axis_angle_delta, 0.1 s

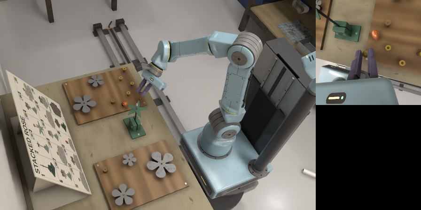R 372 -212 73, 67 26 -70, 35 -94 -1, 15. Camera 799 595 1166, -34 -52 -79, -90 41 11

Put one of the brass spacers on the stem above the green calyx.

position: 1.3 2.1 3.9; rotation: 0.00 0.00 -1.00 3.5; gripper: 0.8
